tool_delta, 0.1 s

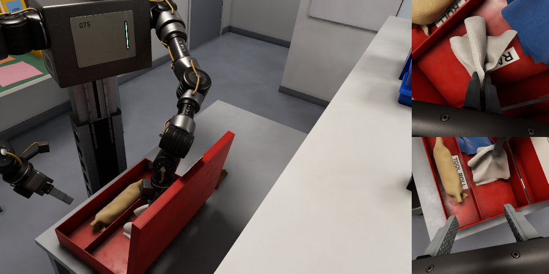R -357 686 603, 53 83 20, 73 -32 -60, 72. L -121 837 681, -23 96 -14, 95 25 17, 4. Base. Camera 941, 4 60 80, 100 -7 0

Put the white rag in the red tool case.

R500500500 L501504503498500500498 B500500500
